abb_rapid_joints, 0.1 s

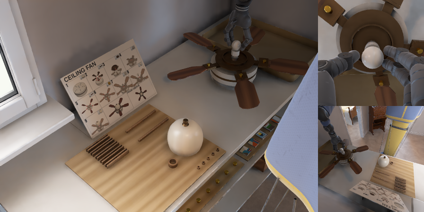R joints 87 44 -104 79 -73 2 118, 862 -399 1008, 0 2 -100, 99 13 0, 46, tips 0 -35 177, 15 34 178, -15 34 178. Torso joints 916. Base. Camera -250 747 1996, 64 -39 -66, -55 -84 -3
MoveAbsJ [87.2,44.0,-104.3,78.7,-73.2,1.7,117.5], vmax, fine, tool0;
g_MoveTo 46.4;
Set_thumb [0.0,-34.6,176.6];
Set_index [15.2,34.3,177.7];
Set_middle [-15.2,34.4,178.0];
Set_torso [915.6];
Set_base [0.0,0.0,0.0];

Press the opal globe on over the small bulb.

MoveAbsJ [89.2,44.1,-106.5,79.5,-72.6,3.0,118.4], vmax, fine, tool0;
Set_thumb [0.0,-33.9,176.5];
Set_index [15.2,33.3,177.7];
Set_middle [-15.2,33.8,178.3];
Set_base [0.0,0.1,0.0];
